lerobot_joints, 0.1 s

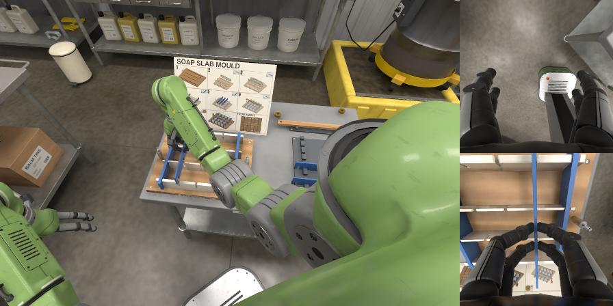R joints -4 23 24 67 119 150 71, 591 -160 117, 1 2 -100, 63 78 2, 0, tips 19 -7 145, 18 6 146, -18 6 145, -18 -8 145. L joints 10 -18 74 57 119 149 -161, 477 268 128, 0 0 -100, 0 -100 0, 126, tips 18 74 147, 18 -74 147, -18 -74 147, -18 74 147. Torso joints 741. Base. Head -33 55. Camera 94 -39 768, 48 -31 -82, -55 -84 0
{"right_j1.pos": -3.7, "right_j2.pos": 23.3, "right_j3.pos": 23.8, "right_j4.pos": 67.3, "right_j5.pos": 118.8, "right_j6.pos": 150.5, "right_j7.pos": 71.0, "right_grip.pos": 0, "right_thumb_x.pos": 18.6, "right_thumb_y.pos": -7.4, "right_thumb_z.pos": 145.2, "right_index_x.pos": 18.4, "right_index_y.pos": 6.4, "right_index_z.pos": 145.5, "right_middle_x.pos": -18.4, "right_middle_y.pos": 6.2, "right_middle_z.pos": 145.5, "right_ring_x.pos": -18.4, "right_ring_y.pos": -7.7, "right_ring_z.pos": 145.4, "left_j1.pos": 10.1, "left_j2.pos": -18.4, "left_j3.pos": 74.2, "left_j4.pos": 57.2, "left_j5.pos": 119.3, "left_j6.pos": 148.7, "left_j7.pos": -160.8, "left_grip.pos": 100, "left_thumb_x.pos": 18.4, "left_thumb_y.pos": 74.0, "left_thumb_z.pos": 146.6, "left_index_x.pos": 18.4, "left_index_y.pos": -74.1, "left_index_z.pos": 146.5, "left_middle_x.pos": -18.4, "left_middle_y.pos": -74.1, "left_middle_z.pos": 146.5, "left_ring_x.pos": -18.4, "left_ring_y.pos": 74.1, "left_ring_z.pos": 146.5, "t1.pos": 740.6, "forward.pos": 0.0, "left.pos": 0.0, "turn_left.pos": 0.0, "pan.pos": -33.2, "tilt.pos": 55.2}

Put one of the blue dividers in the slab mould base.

{"right_j1.pos": -4.0, "right_j2.pos": 24.2, "right_j3.pos": 22.6, "right_j4.pos": 66.6, "right_j5.pos": 119.1, "right_j6.pos": 149.5, "right_j7.pos": 72.3, "right_grip.pos": 0, "right_thumb_x.pos": 18.6, "right_thumb_y.pos": 23.9, "right_thumb_z.pos": 124.1, "right_index_x.pos": 18.4, "right_index_y.pos": -35.3, "right_index_z.pos": 112.1, "right_middle_x.pos": -18.4, "right_middle_y.pos": -34.9, "right_middle_z.pos": 113.4, "right_ring_x.pos": -18.4, "right_ring_y.pos": 34.9, "right_ring_z.pos": 111.4, "left_j1.pos": 10.1, "left_j2.pos": -18.4, "left_j3.pos": 74.2, "left_j4.pos": 57.2, "left_j5.pos": 119.3, "left_j6.pos": 148.6, "left_j7.pos": -160.8, "left_grip.pos": 100, "left_thumb_x.pos": 18.4, "left_thumb_y.pos": 74.0, "left_thumb_z.pos": 146.6, "left_index_x.pos": 18.4, "left_index_y.pos": -74.1, "left_index_z.pos": 146.5, "left_middle_x.pos": -18.4, "left_middle_y.pos": -74.1, "left_middle_z.pos": 146.5, "left_ring_x.pos": -18.4, "left_ring_y.pos": 74.1, "left_ring_z.pos": 146.5, "t1.pos": 740.6, "forward.pos": 0.0, "left.pos": 0.0, "turn_left.pos": 0.0, "pan.pos": -33.2, "tilt.pos": 55.2}
